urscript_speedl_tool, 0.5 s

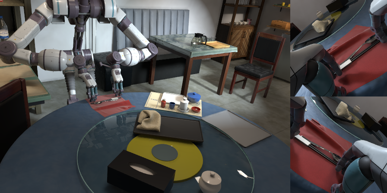R -294 772 1528, 3 100 -4, 61 -5 -79, 36, tips 21 30 153, 29 86 154, 6 86 154. L -137 768 1635, 2 100 -5, -47 6 88, 31, tips 22 -32 154, 30 -83 155, 6 -84 154. Base. Camera 794, 4 43 90, 100 -9 0

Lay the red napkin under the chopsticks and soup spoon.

speedl(in_tool([0.000, 0.000, 0.003, 0.00, 0.00, 0.00]), a=5) # right
rq_move(176) # right
set_thumb([0.000, -0.002, 0.000]) # right
set_index([0.000, 0.000, 0.000]) # right
set_middle([0.000, 0.000, 0.000]) # right
speedl(in_tool([0.000, 0.001, 0.007, 0.00, 0.00, 0.00]), a=5) # left
rq_move(188) # left
set_thumb([0.000, 0.000, 0.000]) # left
set_index([0.000, 0.000, 0.000]) # left
set_middle([0.000, 0.000, 0.000]) # left
set_base([0.000, 0.000, 0.000])
